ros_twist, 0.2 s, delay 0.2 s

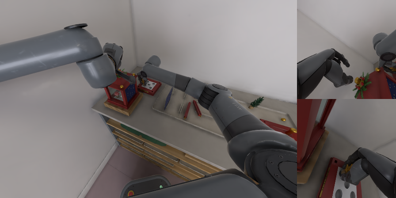R 744 -90 48, 4 -11 -99, 84 55 -2, 14, tips 17 28 124, 24 57 125, 6 59 125, -14 43 57. L 580 46 304, 69 11 -72, -72 27 -64, 17, tips 17 -23 124, 25 -69 125, 6 -44 75, -13 -40 67. Base. Camera 130 -15 516, 68 -13 -72, -18 -98 0

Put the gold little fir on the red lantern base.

right_twist: {linear: {x: -0.018, y: 0.007, z: -0.011}, angular: {x: -0.14, y: -0.02, z: 0.00}}
right_gripper: {position: 0.001}
right_thumb: {thumb_x: 0.000, thumb_y: 0.000, thumb_z: 0.000}
right_index: {index_x: 0.000, index_y: 0.000, index_z: 0.000}
right_middle: {middle_x: 0.000, middle_y: 0.000, middle_z: 0.000}
right_ring: {ring_x: 0.000, ring_y: 0.000, ring_z: 0.000}
left_twist: {linear: {x: 0.000, y: 0.000, z: 0.000}, angular: {x: 0.00, y: 0.00, z: 0.00}}
left_gripper: {position: 0.017}
left_thumb: {thumb_x: 0.000, thumb_y: 0.000, thumb_z: 0.000}
left_index: {index_x: 0.000, index_y: 0.000, index_z: 0.000}
left_middle: {middle_x: 0.000, middle_y: 0.000, middle_z: 0.000}
left_ring: {ring_x: 0.000, ring_y: 0.000, ring_z: 0.000}
cmd_vel: {linear: {x: 0.000, y: 0.000}, angular: {z: 0.00}}
